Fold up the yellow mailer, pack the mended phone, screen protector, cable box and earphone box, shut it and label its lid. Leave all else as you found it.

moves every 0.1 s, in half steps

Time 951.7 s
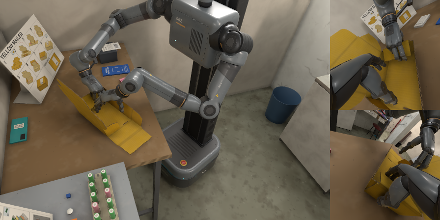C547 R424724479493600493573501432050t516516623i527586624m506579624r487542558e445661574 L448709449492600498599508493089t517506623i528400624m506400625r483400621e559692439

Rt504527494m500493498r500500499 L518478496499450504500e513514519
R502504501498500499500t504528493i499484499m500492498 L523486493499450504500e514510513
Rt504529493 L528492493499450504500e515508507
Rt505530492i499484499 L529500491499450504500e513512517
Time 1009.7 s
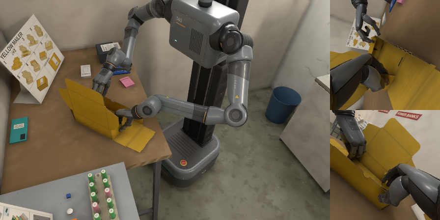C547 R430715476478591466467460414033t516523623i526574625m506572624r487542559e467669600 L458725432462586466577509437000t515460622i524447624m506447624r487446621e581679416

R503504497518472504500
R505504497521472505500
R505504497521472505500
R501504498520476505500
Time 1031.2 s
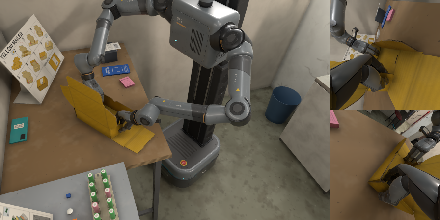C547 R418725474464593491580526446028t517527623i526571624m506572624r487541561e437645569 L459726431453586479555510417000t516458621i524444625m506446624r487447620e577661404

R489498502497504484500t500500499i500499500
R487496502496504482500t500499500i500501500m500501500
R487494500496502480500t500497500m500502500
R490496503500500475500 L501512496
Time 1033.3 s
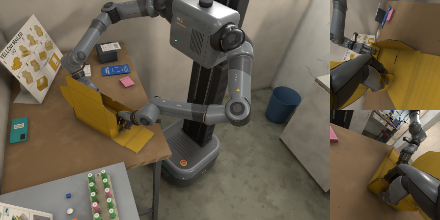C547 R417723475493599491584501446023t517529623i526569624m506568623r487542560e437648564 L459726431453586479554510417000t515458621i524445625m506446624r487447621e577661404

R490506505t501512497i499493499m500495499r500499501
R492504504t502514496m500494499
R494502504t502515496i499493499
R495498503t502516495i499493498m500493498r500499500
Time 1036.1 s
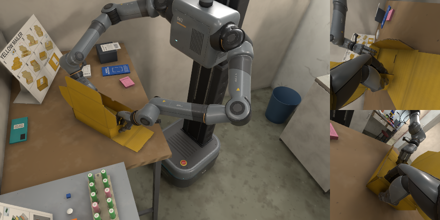C547 R416723474493599489585500447023t517527623i525568625m506565625r487540559e437649562 L459726431453586479554509417000t515459621i524446625m506446624r487446620e577661404

R493528508t501511497i499492498m500495498r500501507 L498512499
Rt502522493i499487496m500490495r500501504
Rt503528489i499484495m500486494r500501501
R494524506r500501500
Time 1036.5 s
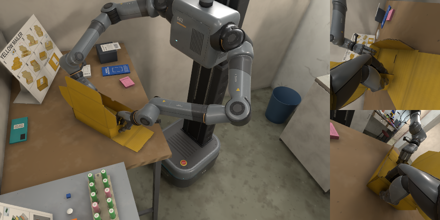C547 R415723474492599489585501447010t516532622i525559623m506559622r486543558e437648562 L459726431453586479554510417000t515459621i524445625m506446624r487446620e577661404

Rt504526490r500500499
R496520507
R496518507
R496516507r500499499
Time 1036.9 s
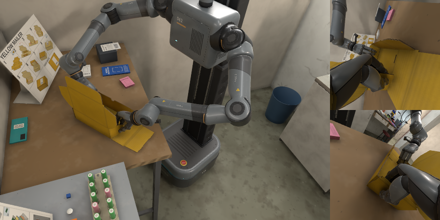C547 R415723474492599490585502447010t516532622i525559623m506558622r486544558e437648562 L459726431453586479554510417000t515459621i524445625m506446624r487446620e577661404

hold
R496514507
R496512507 Lt505476489i499516494m500509496
Rm500492497
R496510507
hold
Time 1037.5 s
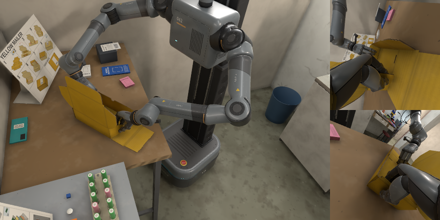C547 R415723475493599491585502447009t516533622i525559623m506559622r486544557e437648562 L459726431453586479554510417000t515459622i524445625m506446624r487446620e577661404

R496510505i499490496m500492496
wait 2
R496508505500504494500
R496506505
R498506506500502494500
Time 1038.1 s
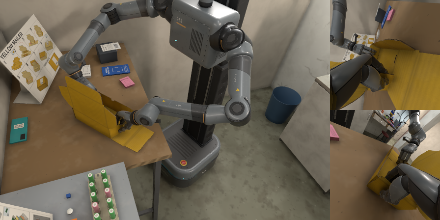C547 R415723475494599491585500447009t516533622i525559623m506559622r486544557e437648562 L459726431453586479554510417000t515459622i524445625m506446624r487446620e577661404

R499504504499502491500
hold
R497502501500502494500
Ri499491497
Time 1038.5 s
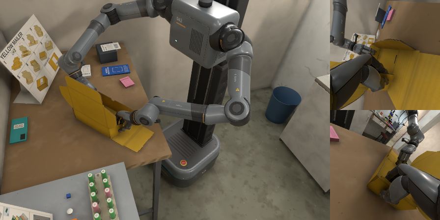C547 R415723475496599490585498447009t516533622i525558623m506558622r486544557e437649561 L459726431453586479554510417000t515459622i524445625m506446624r487446620e577661404

L503512497
hold
hold
R499502502499502496500
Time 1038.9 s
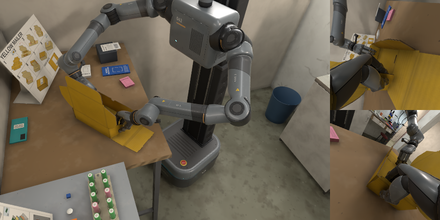C547 R415723475497599490585497447009t516533622i525558623m506558622r486544557e437649561 L459726431453586479554510417000t515459622i524445625m506446624r487446620e577661404

R499500502498502493500
R497500501498502493500
R498500499498502493500
R498498499498502493500
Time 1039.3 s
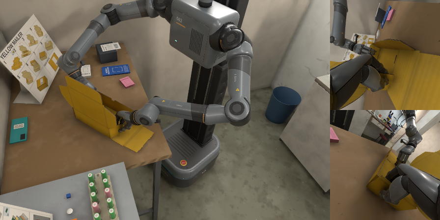C547 R416723475499599488584494447009t516533622i525558623m506558622r486544557e437649562 L459726431453586479554510417000t515459622i524445625m506446624r487446620e577661404

R498498499498502493500t504529489i499488496m500488495
R498498499498502493500
Rt504529488m500489495
Lt506476488i499516493m500509495r500504498
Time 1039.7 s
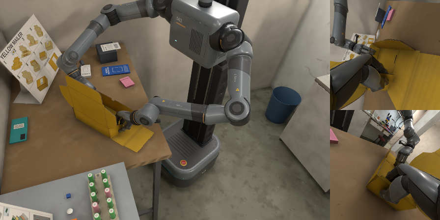C547 R416722475502599487584492447007t516533623i524557624m506557623r486544557e437650561 L459726431453586479554510417000t515459622i524445625m506446624r487446620e577661404

hold
hold
R501504498502500501500
R501510498504500506500
R503512499508502509500
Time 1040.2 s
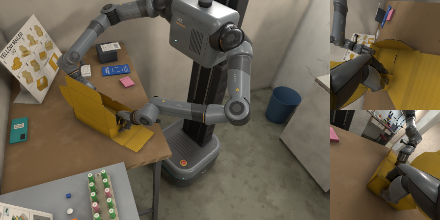C547 R415723475498599489585496447006t516534623i524557624m506557623r486544556e437649561 L459726431453586479554509417000t515459622i524446625m506446624r487446620e577661404

R503516497508502509500
R503520497508500509500
R503524499506500506500
R503526499 L501512496
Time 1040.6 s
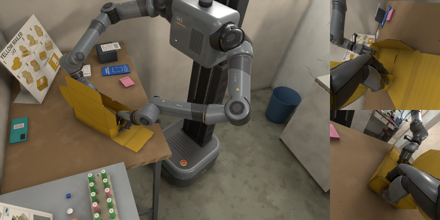C547 R415723475491599492584504446005t516535622i524556623m506556622r486543555e437648562 L459726431453586479554509417000t515459622i524446625m506446624r487446620e577661404

R503528499
hold
R503528499
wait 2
R503524499 L501506496t503487495i499508497m500505498r500502499
R503520499 L501500496t500501500i500501500m500501500r500501500
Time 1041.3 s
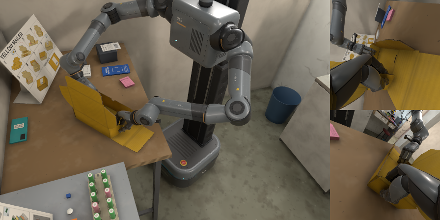C547 R415723475491599493584504446004t516534622i524555623m506556622r486543555e437648562 L459725431454586479554509417000t515460622i524445625m506446624r487446620e577661404

R503518499 L501496498i500499500m500499500r500499500
L499494497t500501500i500498500m500498500r500498500
R503518499503500499500 L500484500t500501499i500498499m500498499r500498500
L501472504t500499500i500500499m500500499r500500499
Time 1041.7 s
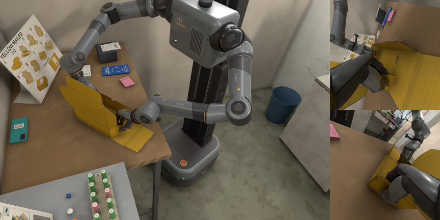C547 R415723475490599493584504446004t516535622i524555623m506556622r486543555e437648562 L460723431454586479555509417002t515462622i524443625m506443624r487444620e577660403

L504446512t500505500i501494500m500495500r500495500
L506426521t501512501i501487500m500489501r499489500
L502434530505490497500t501518501i501484500m500484501r499489501
L497454539512478496500t501520502i502483500m500483501r499487501
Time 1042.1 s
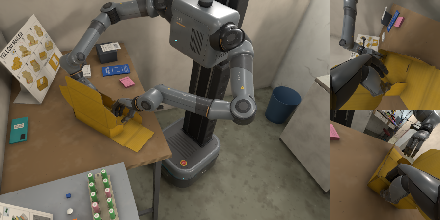C547 R415723475490599493584504446004t516535622i524555623m506556622r486543555e437648562 L461710436455587479557510419024t516473623i525432625m506433624r486434620e580658402

L493474544514472496500t501520501i502483500m500482500r499484501
L490484547514470496500t501519500i502483500m500484500r498480500
L490488549514470496500t500519500i502483500m500482500r498483501
L490488549514470496500t500516500i502483500m500482500r498481500
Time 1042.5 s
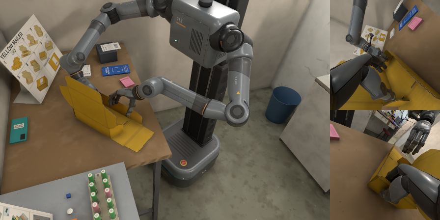C547 R415723475490599493584504446004t516535622i524555623m506556622r486543555e437648562 L460705446462590479574516435071t517498624i528410625m506411625r484413622e578669408

R502518501 L490490549512468496500t500517497i501485498m500482499r498480499
L490490549512468496500t501509498i501491498m500488499
L490490549514470496500
L489490545513472498500r500498500
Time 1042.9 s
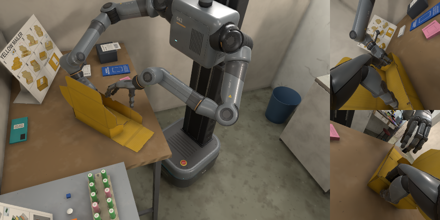C547 R415723475490599493584504446004t516535622i524556623m506556622r486543555e437648562 L459702459471594481589520459096t517512622i529398625m506393624r482393621e573680417

L493494527507482498500
hold
hold
hold
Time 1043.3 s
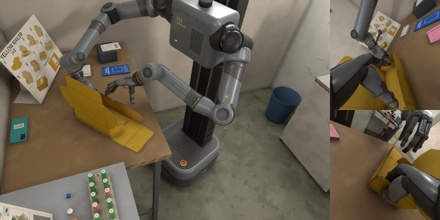C547 R415723475490599493584504446004t516535622i524556623m506556622r486543555e437648562 L458701461472594481591520464096t517513622i529397625m506393624r482393621e570683421

hold
hold
L495504496
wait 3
Lt505498501i501494498
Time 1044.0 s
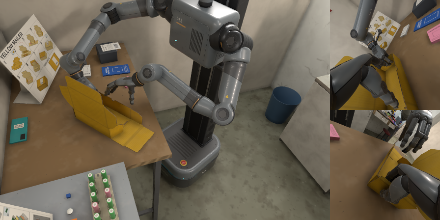C547 R415723475490599493584504446004t516535622i524556623m506556622r486543555e437648562 L458702461472594481591520464096t517513622i529397625m506393624r482393621e570683421

Lt534477502i502485494m500493499r500497499
Lt556446490i503471483m500476494r499488495
Lt552420469i504468477m500469489r498476488
R503518499 Lt515413454m500471485r497474484
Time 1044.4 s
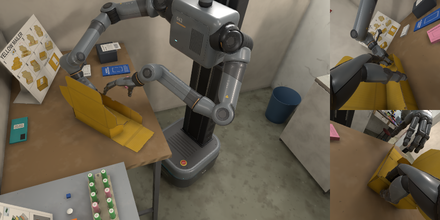C547 R415723475490599493584504446004t516535622i524556623m506556622r486543555e437648562 L458702461472594481591520464076t575463613i532371610m506370619r481380616e570683421

Lt486436462i501488488m500478484
Lm500488489r499490492
Lt488490496i500499499m500496496
Lt494502506i500503503m500520513r501508506
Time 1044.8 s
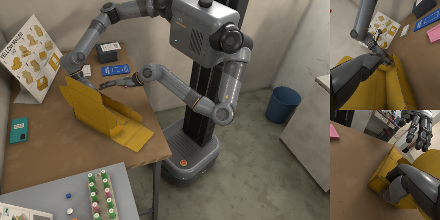C547 R415723475490599493584504446004t516535622i524555623m506556622r486543555e437648562 L458702461472594481591520464028t563400575i533361602m506349604r479360602e570683421

Lt492511514i499512511m500575519r505554519
Lt483516516i498520515m500604483r508594494
Lt476518512i497524515m500580446r507585453
Lt482510505i498517509m500535448r503544441
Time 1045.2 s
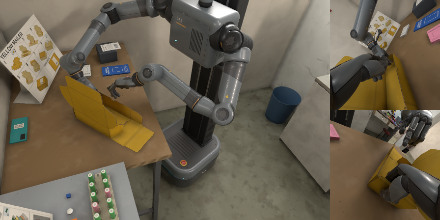C547 R415723475490599493584504446004t516535622i524555623m506556622r486543555e437648562 L458702461472594481591520464000t550413591i531378616m506445608r486439611e570683421

Lt492505501i499507502
Lt497503501i500504500m500500493
Li500497498m500499495r500500496
L493512515502498501500t498502501
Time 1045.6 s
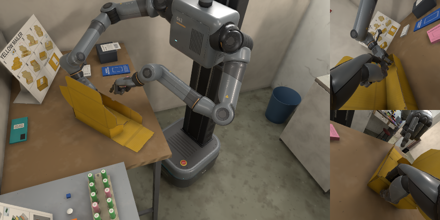C547 R415723475490599493584504446004t516535622i524555623m506556622r486543555e437648562 L458702461472594481591520464000t536422594i529394623m506460567r487462561e570683421

L483530543502496501500t499501500m500500498
L475544561501496503500i500499499
L470550564501496503500e471528547
L468558550501494503500e474522544
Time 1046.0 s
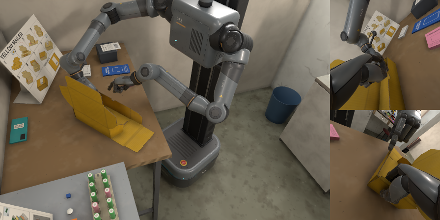C547 R415723475490599493584504446004t516535622i524555623m506556622r486543555e437648562 L454710473471594481592521467000t535423594i529390621m506460565r487463559e565688429

L463568530501494504500
L463558509
L472532488
L482510477
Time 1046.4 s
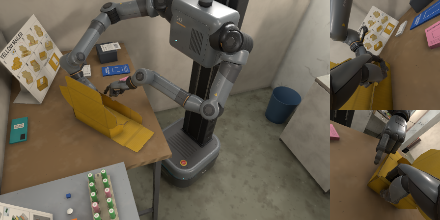C547 R415723475490599493584504446004t516535622i524555623m506556622r486543555e437648562 L447720476470593480592523469000t535423594i530390621m506460565r487463559e562691435

R502518501 L488502479
L489502482
L491502484
L491502484
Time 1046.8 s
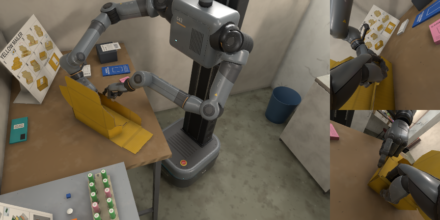C547 R415723475490599493584504446004t516535622i524556623m506555622r486543555e437648562 L445721473470593481592523469000t535423594i529391621m506460565r487463559e561690434

hold
Li500497499
hold
hold
R501514504499500491500 L499502502i500496499
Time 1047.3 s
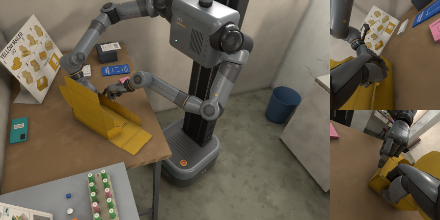C547 R415723474490599493584504446004t516535622i524556623m506555622r486543556e437648562 L445721473469593481592524468000t535423594i529392621m506460565r487463559e561690433

R501508504496500488500 L502502513
R501504504494500487500 L486502523501500498500i500497499
R501500503494500487500 L471502524500506500500i500501500
R501500503497500490500 L474500508500506500500
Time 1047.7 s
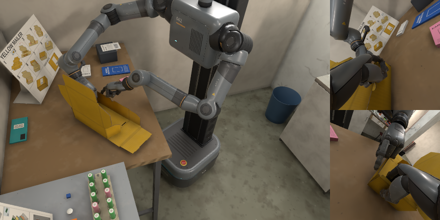C547 R415723475498599488584495446004t516536622i524556623m506556622r486544556e437649562 L442721476470593481591523467000t535423594i530389620m506460565r487463559e558690436

Rt504525489i499489495 L485500493
L491500484
L492500485
L492500485
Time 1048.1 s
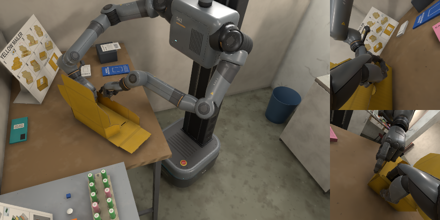C547 R415723474499599487584494446004t516535622i524556623m506555622r486544556e437650562 L440721475469594483591523465000t535423594i529391621m506460564r487463559e556688435

L492502485
hold
hold
L496502488
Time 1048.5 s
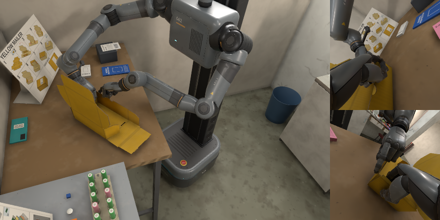C547 R415723474499599487584494446004t516535622i524556623m506555622r486544556e437650561 L439721475469593483590524463000t535423594i529391621m506460564r487463559e556688434

Li500498500
hold
R507506504504498501500
R507510504505498504500 Li500498499
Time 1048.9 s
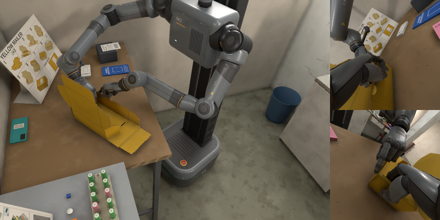C547 R415723474498599488584495446004t516535622i524556623m506555622r486544556e437650561 L439721475469593483590523463000t535423594i529391621m506460564r487463559e556688434

R507512504507500504500 L496502488i500497499
R507514504507500504500
Li500497498
Li500498499
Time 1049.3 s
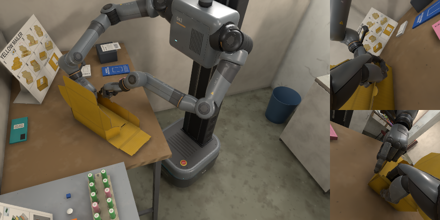C547 R415723474494599490584500446003t516535622i524556623m506555622r486543556e437649561 L439721475469594483590523463000t535423594i529391622m506460564r487463559e556688434

Li500496498
R504512506503500499500
hold
Li501495498
Rt505523491i499491497m500493497
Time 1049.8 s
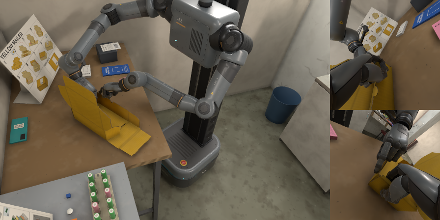C547 R415723474493599490584500446003t516536622i524556623m506555622r486543556e437649562 L439721475469594483590523463000t535423594i529391621m506460564r487463559e556688434

R506514506t504516495i500494498m500496498
Rt504511497i500497499m500498499
R504516506t503508498i500498499m500499500
R504516508t503506498i500499499m500501500
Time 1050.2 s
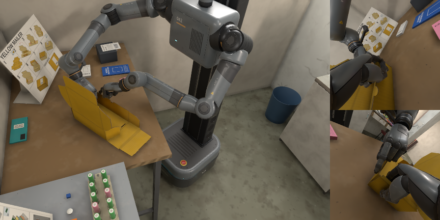C547 R415723474493599490584500446006t516534623i524557623m506556622r486543556e437649561 L439721474469594483590523463000t535423594i529391621m506460564r487463559e556688434

Rt503505499i500499500 Li501495498
Rt503504499i500499500m500501500
Rt502503499i500499500
R503514505i500499500m500501501r500499502
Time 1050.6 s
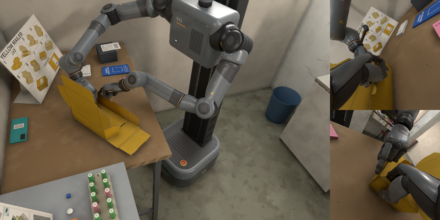C547 R415724474493599490584500446008t517533623i524558624m506557623r486543555e437649562 L439721474470594482590523464000t535423594i530389620m506460564r487463559e556688434

Rt501503500m500502501r500499503
Rt501503500i500500499
Rt501503500r500499504
Ri500499500 Li500499499
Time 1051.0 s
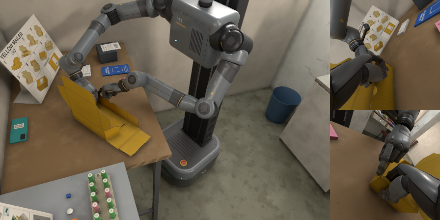C547 R415723474493599490584500446010t517532624i525559624m506559623r486543556e437649562 L439721473470594482591523465000t535423594i530387620m506460564r487463559e556688434

Rr500499504
Rr500499504 Li501500500
Rt501507498i500495499m500497500r500499505
R500518506t502517495i499491497m500493498r500499504
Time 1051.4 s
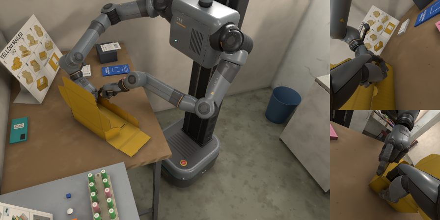C547 R415723474493599490584500446008t517533623i524558624m506558624r487542557e437649562 L439721473469594482591523465000t535423594i530388620m506460564r487463559e556688434

R500520506t503527489i499486495m500489495r500499503 Li500501501
R502522507t504529487i499487494m500490494r500500501
R503524505t504529487i499487494m500490495e499504491 Li500502501
Rm500491496r500500501
